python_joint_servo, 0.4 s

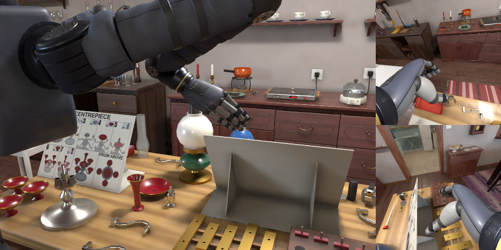R joints 116 46 -129 138 -118 110 25, 414 -311 361, 64 -16 -75, -23 -97 1, 96, tips 15 -12 123, 21 106 124, 4 106 125, -13 107 122, -28 104 102. L joints 83 50 -61 87 52 -85 82, 653 331 479, 30 -29 -91, -71 -71 -1, 63, tips 15 -8 125, 21 -86 126, 4 -86 125, -12 -87 122, -28 -90 109. Torso joints 810. Base. Camera -260 -712 571, 75 60 -29, 62 -78 -2
right.servo_j([2.030, 0.806, -2.257, 2.414, -2.054, 1.928, 0.437])
right.gripper.move(0.096)
right.move_thumb(0.015, -0.012, 0.123)
right.move_index(0.021, 0.106, 0.124)
right.move_middle(0.004, 0.106, 0.125)
right.move_ring(-0.013, 0.107, 0.122)
right.move_little(-0.028, 0.104, 0.102)
left.servo_j([1.451, 0.878, -1.059, 1.523, 0.908, -1.479, 1.433])
left.gripper.move(0.063)
left.move_thumb(0.015, -0.008, 0.125)
left.move_index(0.021, -0.086, 0.126)
left.move_middle(0.004, -0.086, 0.125)
left.move_ring(-0.012, -0.087, 0.122)
left.move_little(-0.028, -0.090, 0.109)
torso.move(0.810)
base.move(0.000, 0.000, 0.000)

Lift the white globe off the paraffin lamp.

right.servo_j([2.063, 0.743, -2.227, 2.368, -2.058, 1.872, 0.233])
left.servo_j([1.443, 0.881, -1.060, 1.552, 0.908, -1.488, 1.446])
left.move_little(-0.028, -0.089, 0.109)
